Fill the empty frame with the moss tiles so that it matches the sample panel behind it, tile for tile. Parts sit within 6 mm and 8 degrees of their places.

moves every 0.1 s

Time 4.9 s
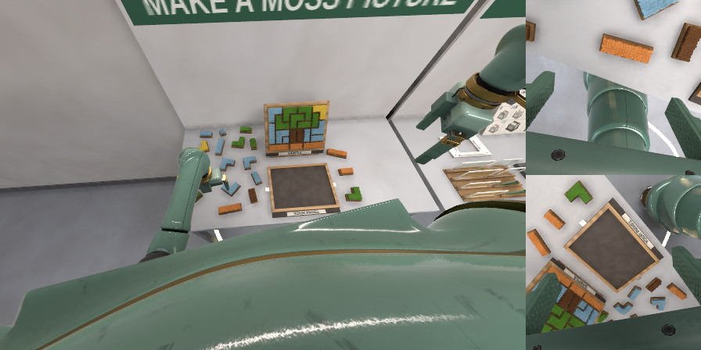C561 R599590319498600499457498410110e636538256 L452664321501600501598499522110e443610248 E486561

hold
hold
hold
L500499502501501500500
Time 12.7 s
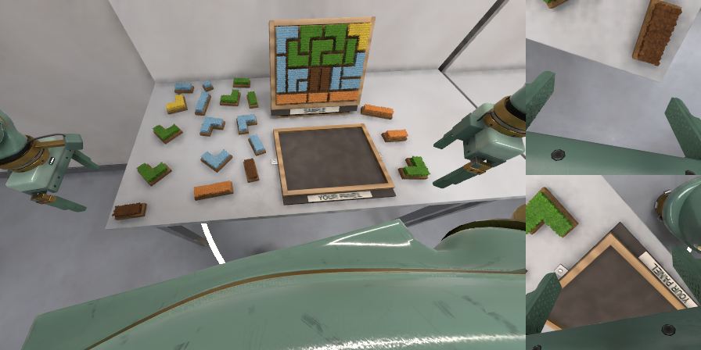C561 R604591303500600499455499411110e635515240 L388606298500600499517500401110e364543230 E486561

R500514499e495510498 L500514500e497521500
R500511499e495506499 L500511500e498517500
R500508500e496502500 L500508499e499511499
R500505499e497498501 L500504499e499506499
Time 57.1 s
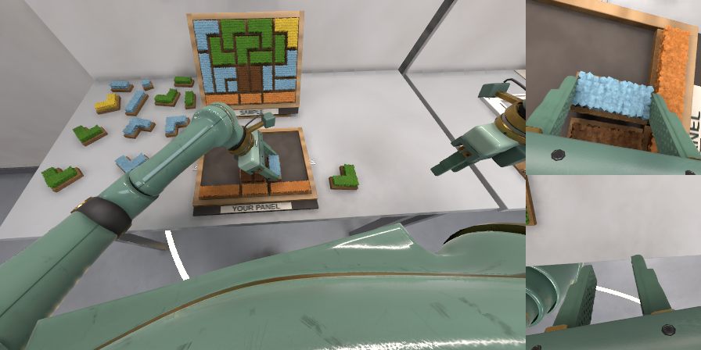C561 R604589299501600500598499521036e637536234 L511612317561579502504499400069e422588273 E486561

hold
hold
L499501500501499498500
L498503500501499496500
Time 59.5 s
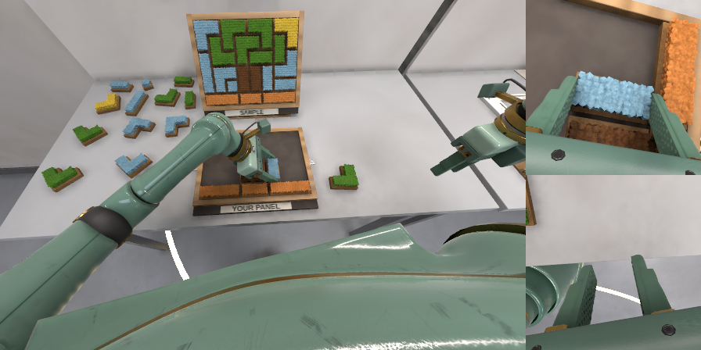C561 R604589299501600500598499521036e637536234 L510616317564577503505500400076e421592269 E486561

L500499499
L500495498500500502500
L500490499500500505500
L501486500499501510500
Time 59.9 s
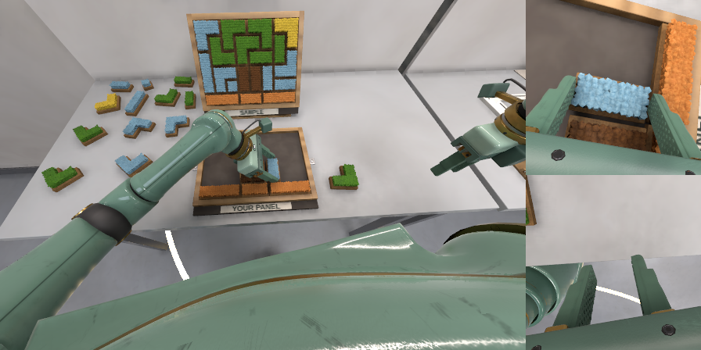C561 R604589299501600500598499521036e637536234 L510614317562579503505500400072e421590271 E486561

L500486499498501515500
L499488499498500520500
L496490499498499523500
L488494498497496525500
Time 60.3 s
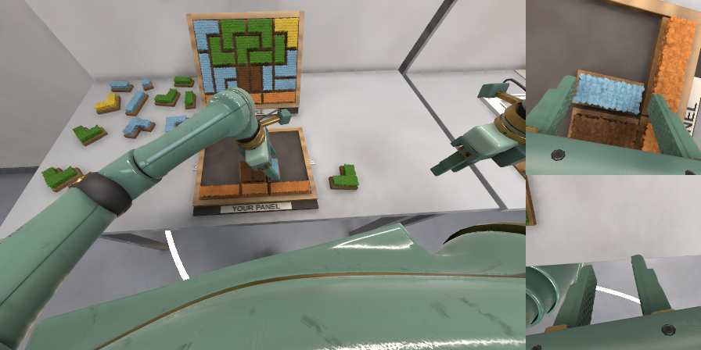C561 R604589299501600500598499521036e637536234 L509610317538592501505499400072e426577283 E486561

L477497495496491524500
L462499491495482521500
L450499487495474517500
L441500484496468513500e461478496
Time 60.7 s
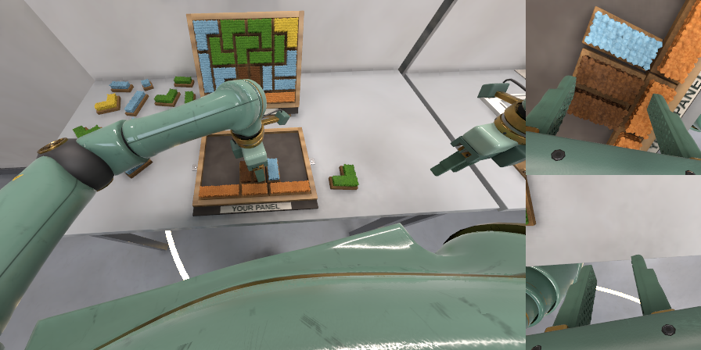C561 R604589299501600500598499521036e637536234 L494609313508600501530498405072e422563289 E486561

L437500482497465509500e452483488
L435500481498464504500e445485479
L435499481499463501500e442487471
L435499481499463500500e444489464
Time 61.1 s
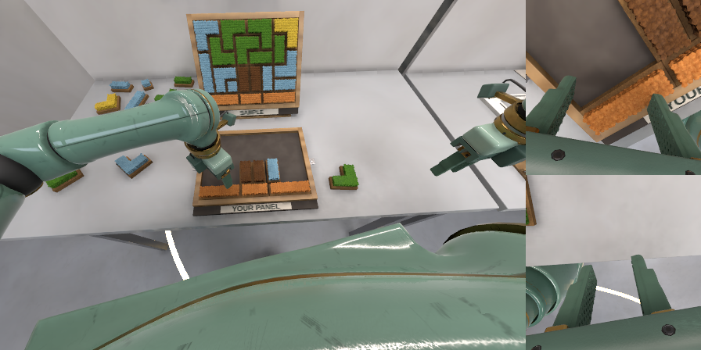C561 R604589299501600500598499521036e637536234 L468609307500600501574500433072e400557281 E486561

L436500481499463500500e447490459
L436500481499463500500e452490454
L436500480499463500500
L436500480499462500500
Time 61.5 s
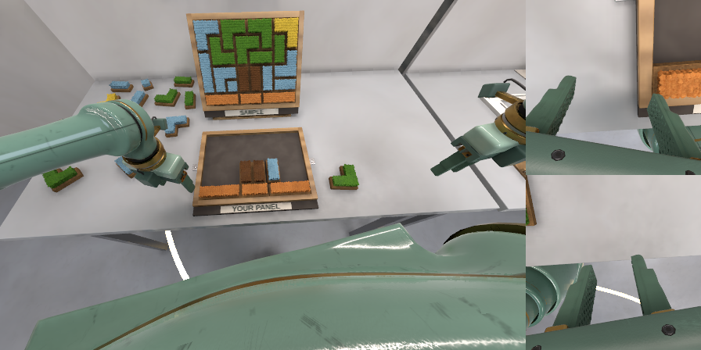C561 R604589299501600500598499521036e637536234 L444609300500600500596500474072e378552262 E486561

L437500481499463500500
L437500481500463500500
L436500481500463500500
L436499481500463500500
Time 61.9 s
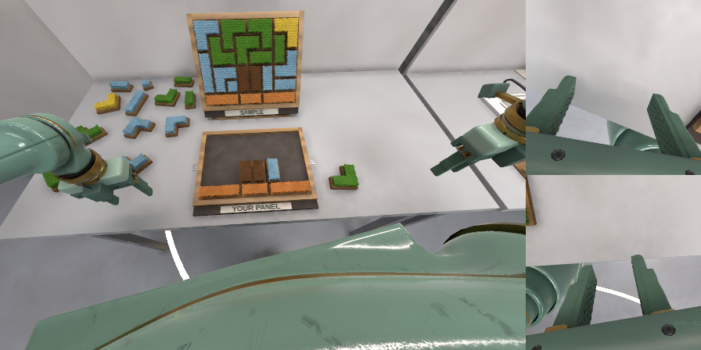C561 R604589299501600500598499521036e637536234 L414609292501600500594499535072e366547237 E486561

L437499482500464501500
L437500482500464501500
L436500482500464500500
L437499482500464500500
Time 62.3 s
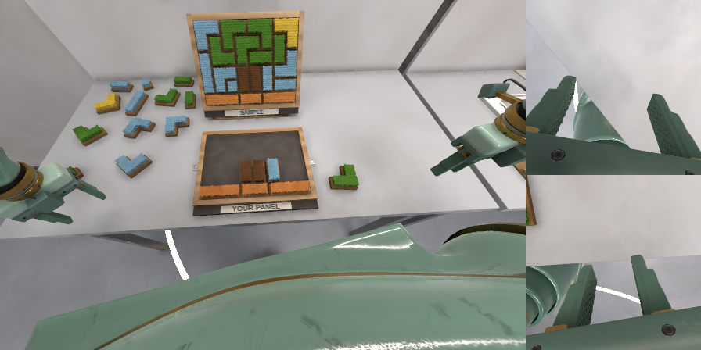C561 R604589299501600500598499521036e637536234 L387609285501600500563499578072e363541217 E486561

L437499482500463501500
L437499482500463501500
L437499483500464501500
L437499483500464500500
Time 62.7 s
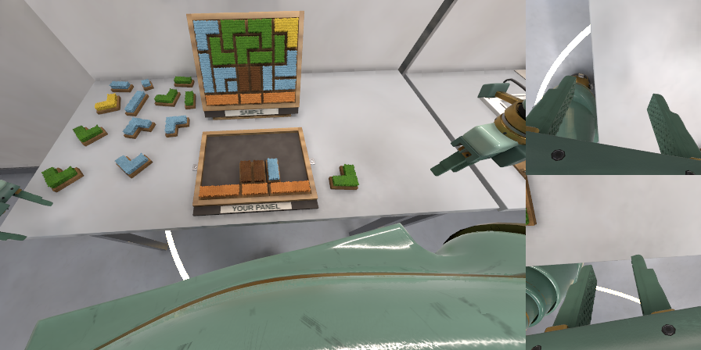C561 R604589299501600500598499521036e637536234 L363609279501600500519500598072e364538207 E486561

L437500482500464500500
L437500482500464501500
L438500483500465501500
L444500485500468501500
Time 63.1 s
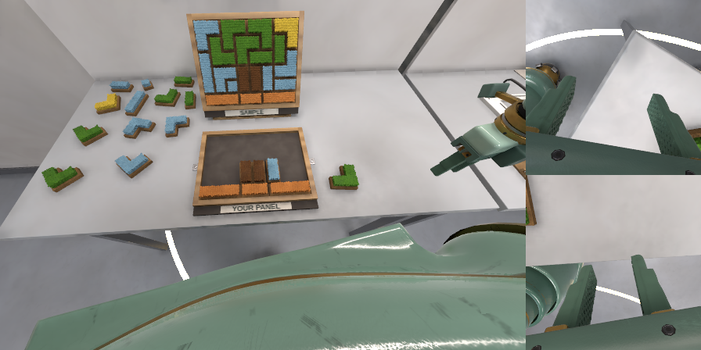C561 R604589299501600500598499521036e637536234 L333609271501600500460500592072e364538207 E486561

L455500488500473501500
L469500492500482501500
L482500496500490501500
L492500499
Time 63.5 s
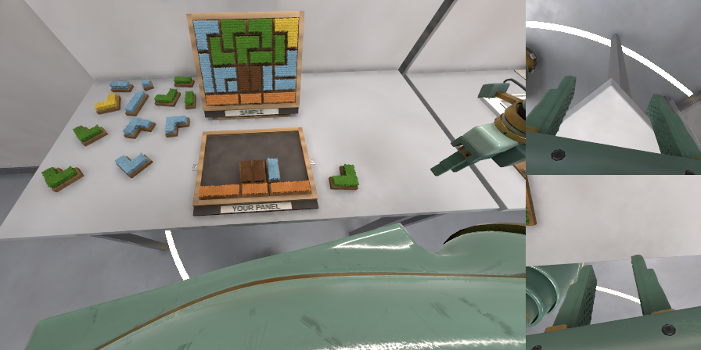C561 R604589299501600500598499521036e637536234 L319609267501600501436500577072e363540212 E486561

L498500500500499501500
hold
hold
B500501499
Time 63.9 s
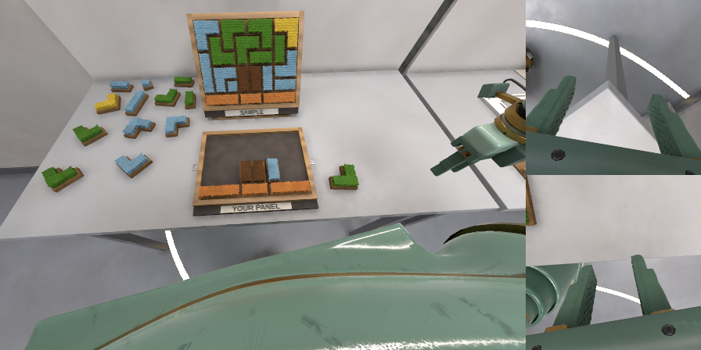C561 R604589299501600500598499521036e637536234 L317609267500600501434500575072e363540212 E486561

B501504494
B502510484
B503517473
B504524462
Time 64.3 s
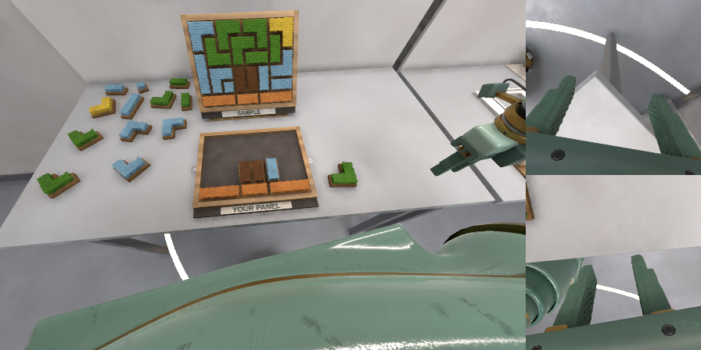C561 R603589299501600500598499521036e636536234 L317609267500600501435499576072e363540212 E486561

B505529453
B507535443
B508540436
B509544430
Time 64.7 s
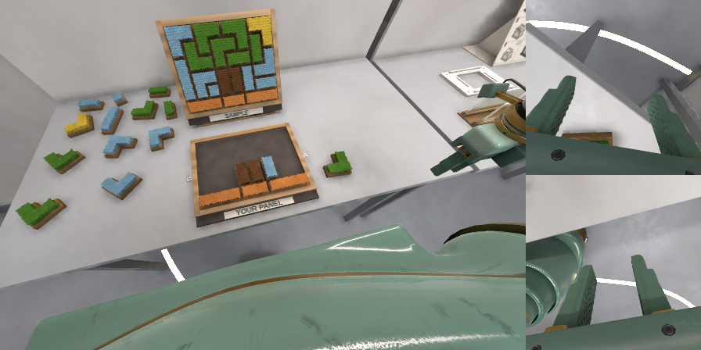C561 R604589299501600500598499521036e636536234 L317609267500600501435500576072e363540212 E486561

B510547425
B511549421
B512551417
B511551418
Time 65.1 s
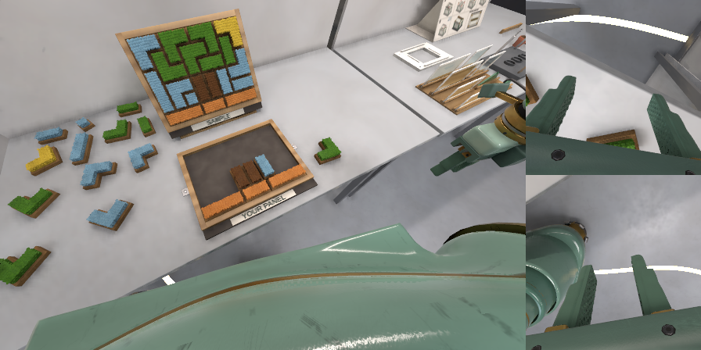C561 R604589299501600500598499521036e637536235 L317609267500600501435500576072e363540212 E486561

B511550420
B510548424
B509545428
B509542432
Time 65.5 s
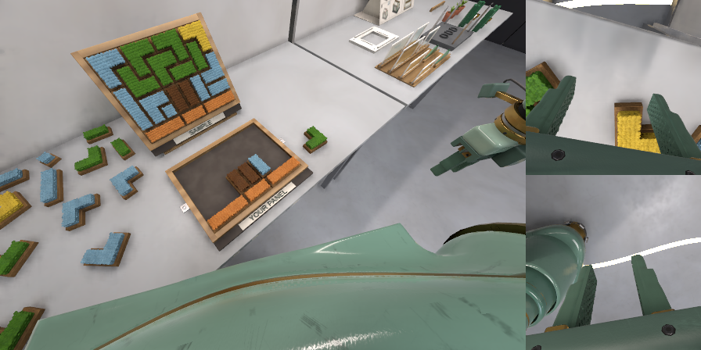C561 R604589299501600500598499521036e637536234 L317609267500600501435500576072e363540212 E486561

B508537441
B506532449
B505526458
B504520467
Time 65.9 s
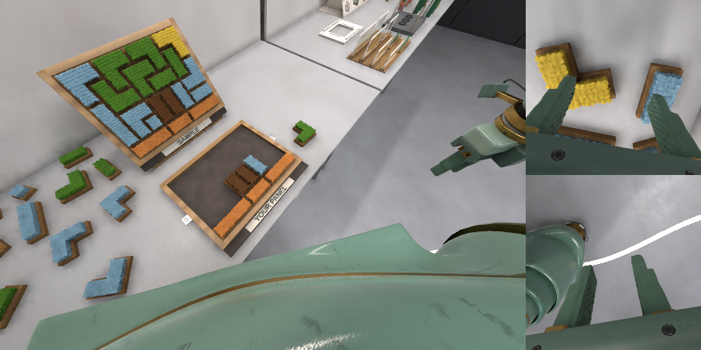C561 R604589299501600500598499521036e637536234 L318609267500600500435500576072e363540212 E486561

B502513479
B501507490
hold
hold
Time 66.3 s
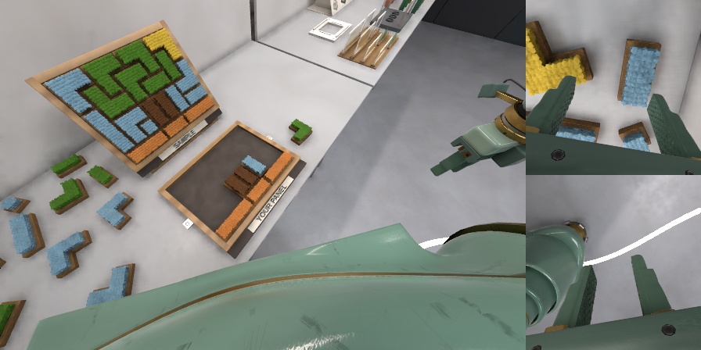C561 R604589299501600500598499521036e637536234 L317609267500600501435500576072e363540212 E486561

hold
hold
E501500
E514498
E541493
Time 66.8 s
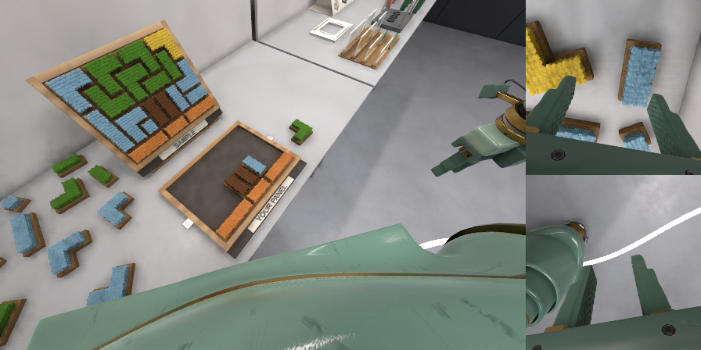C561 R604589298501600500598499520036e637536233 L318609269500600501435500576072e363540214 E487561

E575487
E604482
E617480
E612481
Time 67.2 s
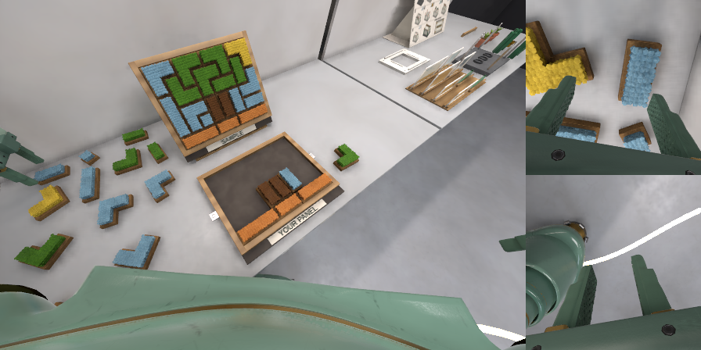C558 R621590255501600500599499483036e627537182 L343610332500600500467500595072e365541264 E508557

E587485
E552491
hold
hold
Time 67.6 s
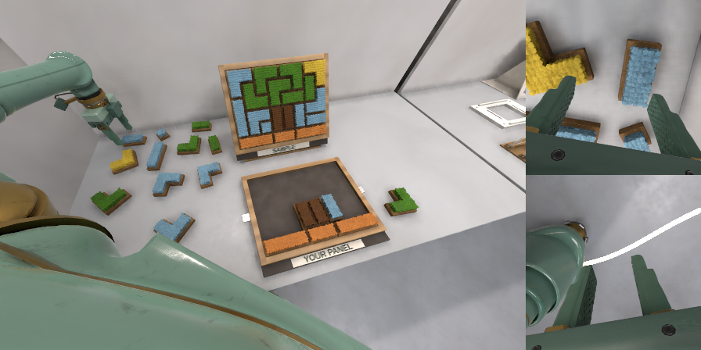C555 R622591219501600500590499456036e608538147 L378611372500600500496500600072e380542300 E525555

hold
hold
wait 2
L500502503500499500478
L500504507500497500500
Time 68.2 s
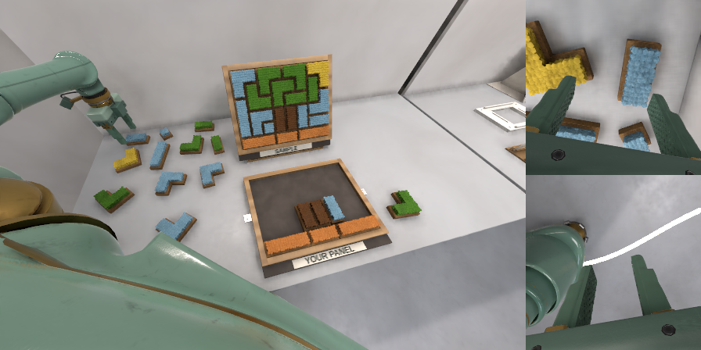C555 R622591217501600500589499454036e606538146 L380612374500600500497500600072e381543303 E526554

L501507513500494500500
L501508518500493500500
L501507516500494500500
L501505510500496500500
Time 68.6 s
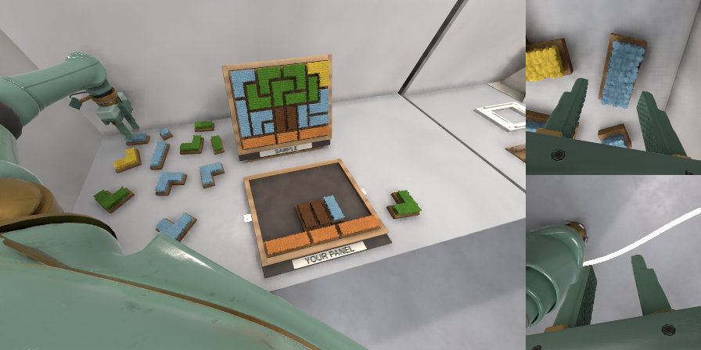C555 R622591217501600500589499454036e606538145 L381615380501600500488500599050e387546309 E526554

L500502504
hold
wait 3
L500500500
hold
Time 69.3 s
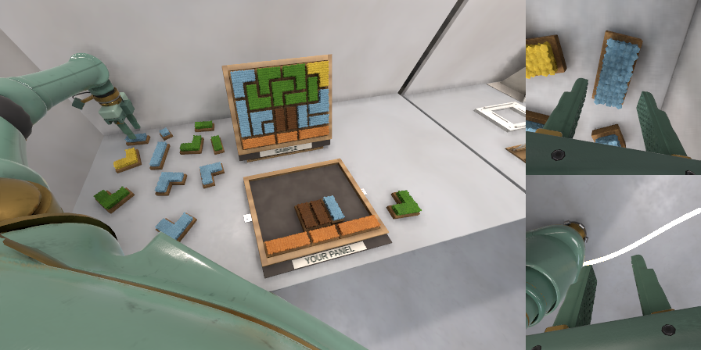C555 R622591217501600500589499454036e606538146 L381615382501600500487500599050e388547311 E526554

L500500501
L499500500
hold
hold
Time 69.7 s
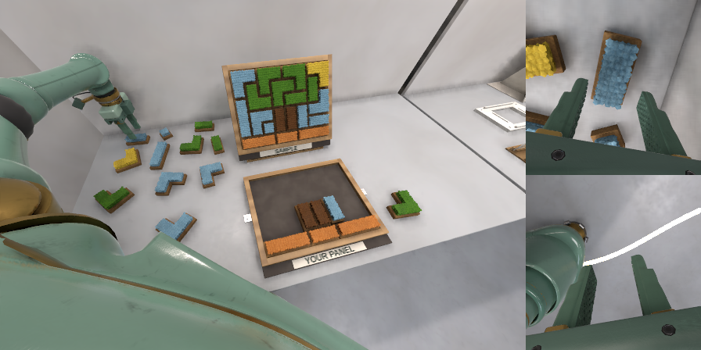C555 R622591217501600500589499454036e606538146 L381616382501600500487500599050e389547311 E526554

L500502499
L501505499
L501508499
L500510499500501501500
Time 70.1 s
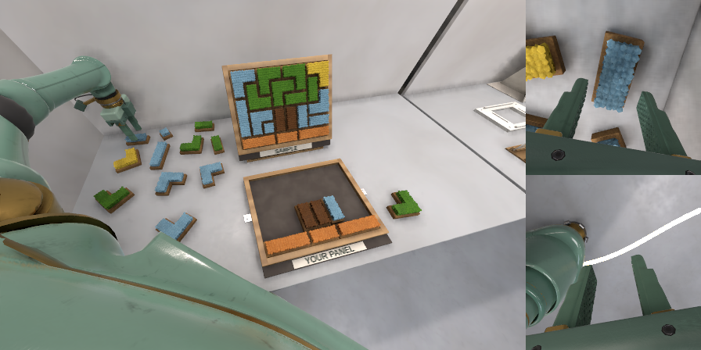C555 R622591217501600500589499454036e606538146 L381617381501600500487500599050e389547311 E526554

L500510499
L500508500500500500500
hold
hold
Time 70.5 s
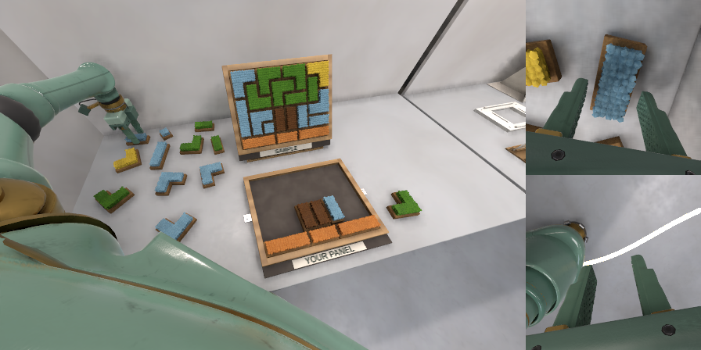C555 R622591217501600500589499454036e606538146 L381621381500600500487500599050e390549311 E526554

hold
L500499499500500500460
L500500499500500500460
L500500500500500500460
hold
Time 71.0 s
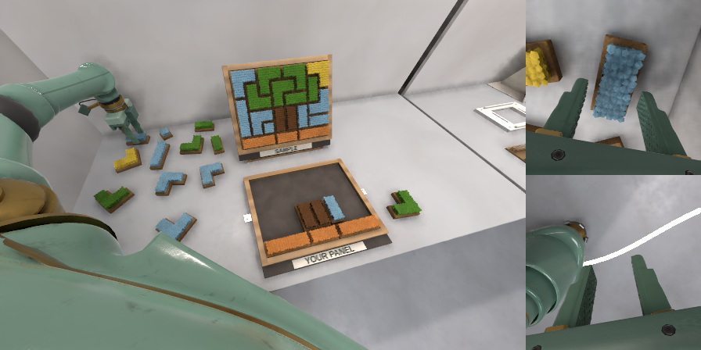C555 R622591217501600500589499454036e606538146 L381621381500600500487500599050e389549311 E526554

hold
hold
L500500499500500500461
hold
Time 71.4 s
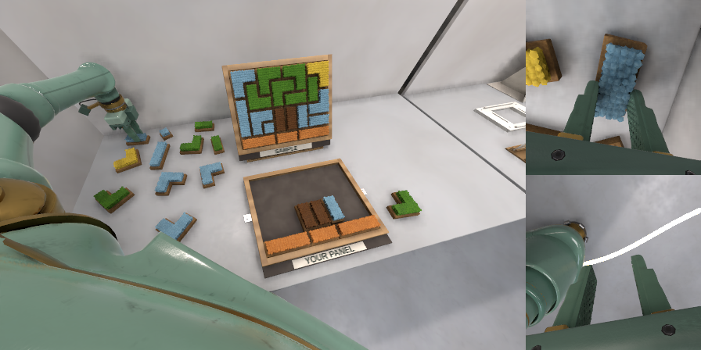C555 R622591217501600500589499454036e606538146 L381621381500600500487500599029e389549311 E526554

L500495500
L500488500
L501479500
L502472499
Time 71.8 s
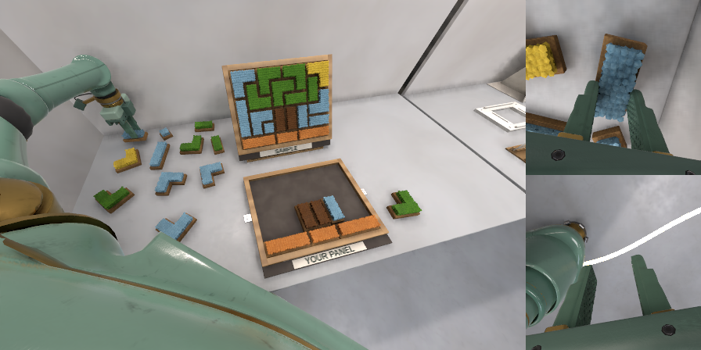C555 R622591217501600500589499454036e606538146 L381615381500600500487500599029e388547310 E526554

L508473496
L518480491
L531488485
L545495479
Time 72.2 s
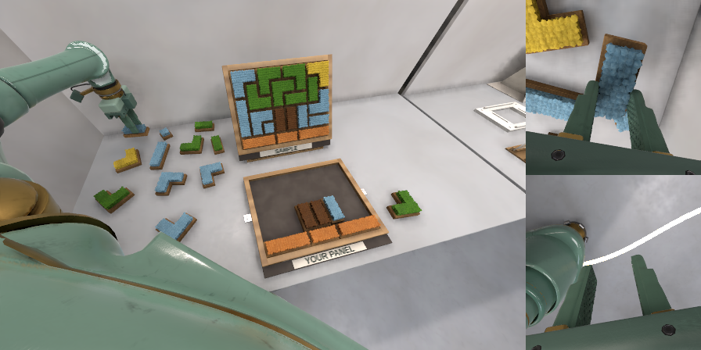C555 R622591217501600499589499454036e606538146 L391607377500600501487499599029e384543306 E526554

L554499475
L559500472
L560500471499505499500
L560501471498512499500
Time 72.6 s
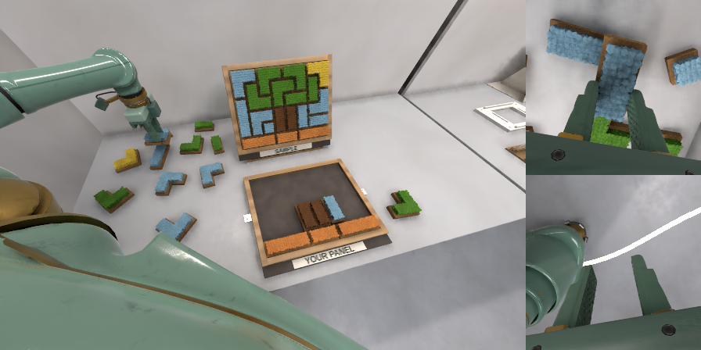C555 R622591217501600499589499454036e606538146 L412607366499600501490499599029e381541302 E526554

L560501470498521499500
L561500470499530499500
L560500470499535499500
L559500469499536499500e515507518
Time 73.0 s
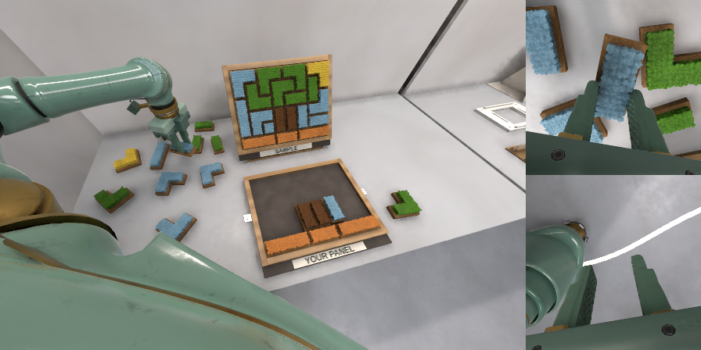C555 R622591217501600499589499454036e606538146 L440607352500600499535501594029e383544305 E526554

L559500469500535499500e520506522
L560500468500536499500
L558500468499536499500
L558500467499536500500
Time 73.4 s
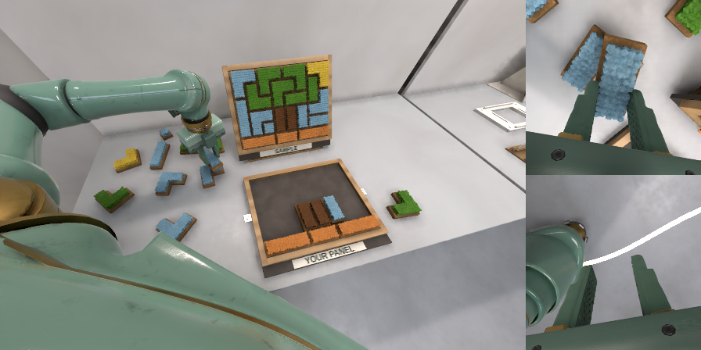C555 R622591217501600499589499454036e606538146 L464607338500600499578500563029e393547315 E526554

L559500469499535500500
L560500472500535500500
L561500476500535499500
L563499479500536499500
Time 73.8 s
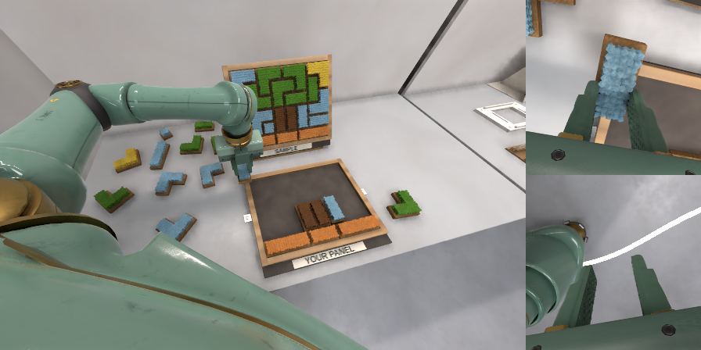C555 R622591217501600499589499454036e606538146 L490607326500600499599501516029e414553328 E526554

L562499481500536499500
L563500481500536499500
L563500481500535499500e566511506
L563499481500535499500e566512499
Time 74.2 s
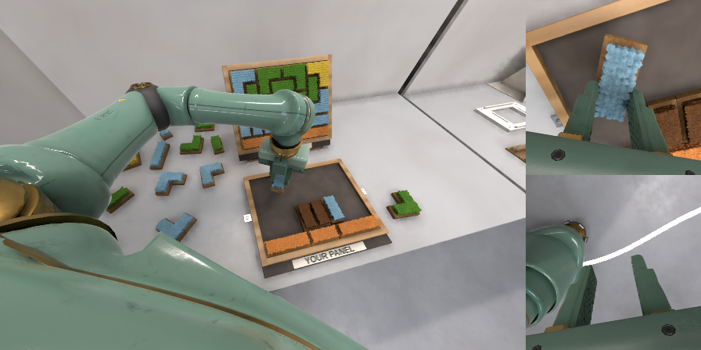C555 R622591217501600499589499454036e606538146 L516607318499600499593501464029e442556333 E526554

L563499480500536499500e565512493
L563500479500536499500e564511487
L562501479500536499500e563511481
L562501479500536499500e561511475
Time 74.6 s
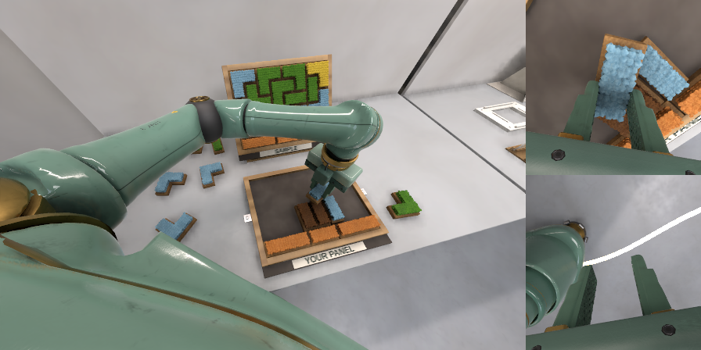C555 R622591217501600499589499454036e606538146 L543607309499600499561500421029e470561328 E526554

L558503480500533499500e555510471
L552504482500530498500e548509469
L540504486500524498500e536507473
L525504491501515498500
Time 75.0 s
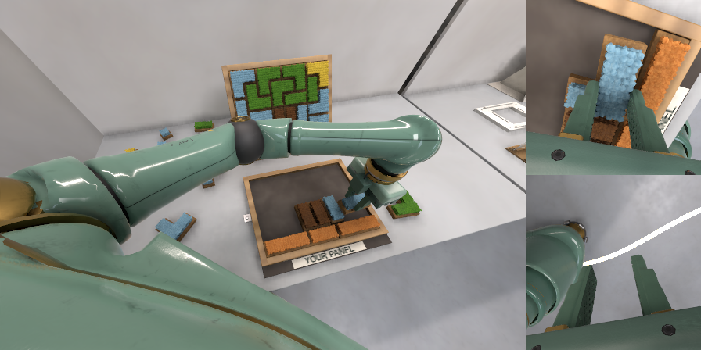C555 R622591217501600499589499454036e606538146 L562609301499600499526499403029e491564315 E526554

L513503496501508499500
hold
hold
L500500501
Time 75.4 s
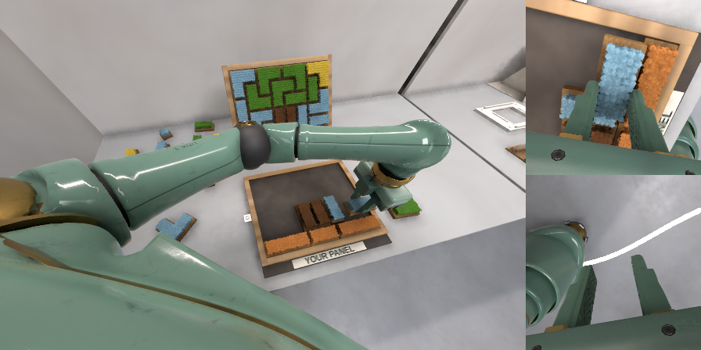C555 R622591217501600500589499454036e606538146 L565609301500600500521500402029e494564312 E526554

L500500500
hold
hold
L499504500
L499509500
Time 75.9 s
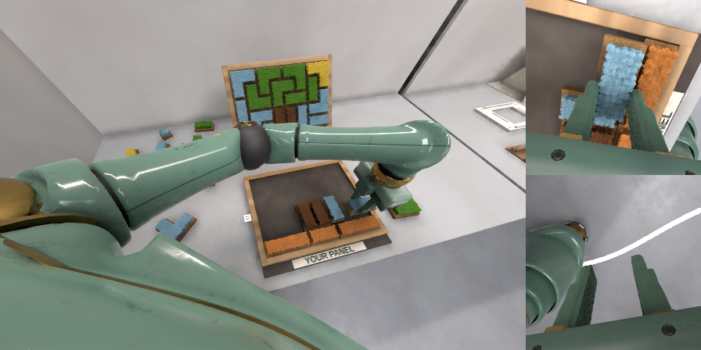C555 R622591217501600500589499454036e606538146 L565610301500600500521500402029e494565312 E526554

L500513500
L500514500
L500513500
L499511500
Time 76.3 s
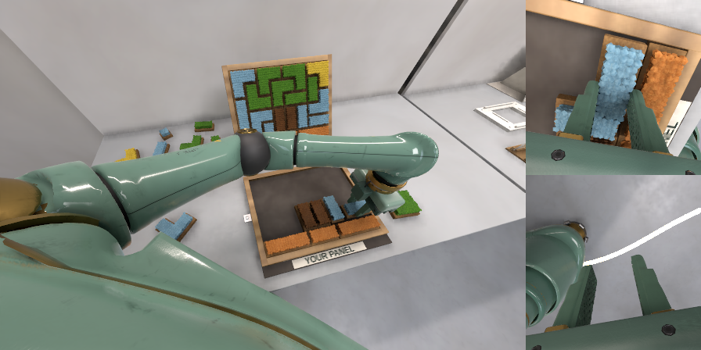C555 R622591217501600500589499454036e606538146 L565616301500600500521500402029e493568311 E526554

L500508499
L500506499
L500503499
L500502500
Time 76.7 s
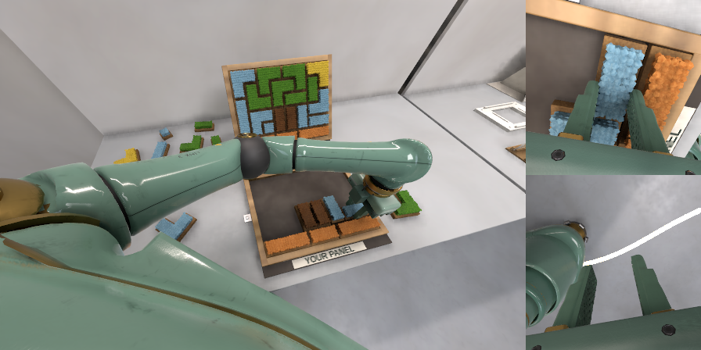C555 R622591217501600500589499454036e606538146 L565618300500600500521500402029e493570310 E526554

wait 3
L500501500500500500515
hold
L500496500
L500488500
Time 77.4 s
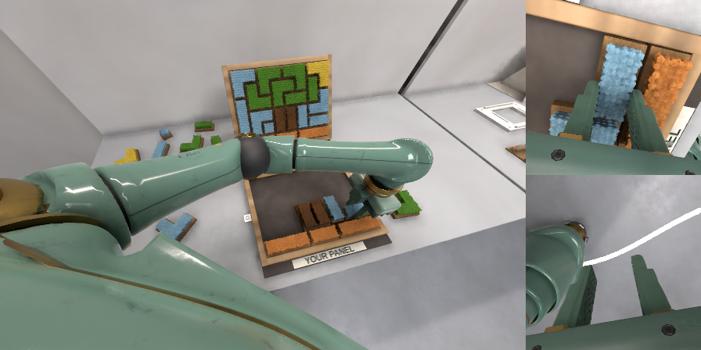C555 R622591217501600500589499454036e606538146 L565617300500600500521500402029e493570310 E526554

L499482500500500500506
L497482500500499500495
L491487501500497500500
L480494503500495500500
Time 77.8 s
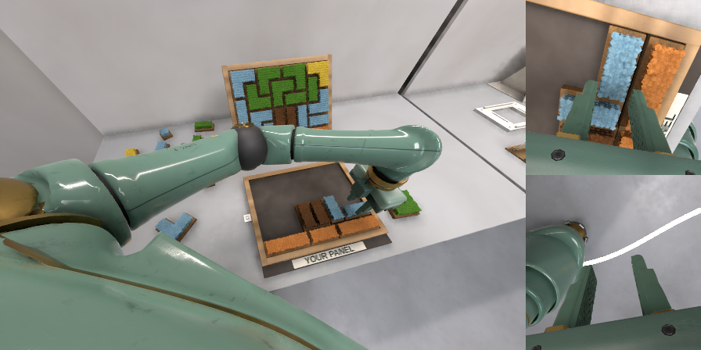C555 R622591217500600500589499454036e606538146 L562611301500600500524500403032e492566313 E526554

L465498506500491500500e469504520
L451500508499487500500e457504525
L440500509499484501500e447501528
L435500509499483501500e441497526
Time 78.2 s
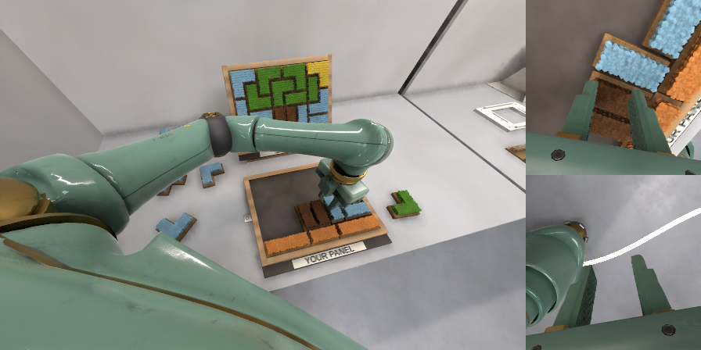C555 R622591217500600500589499454036e606538146 L541611304501600500542500409032e475567323 E526554

L434500510500483501500e439495521
L433500510500482501500e436494516
L433500509499482501500e435494510
L434500509499483501500e434493503
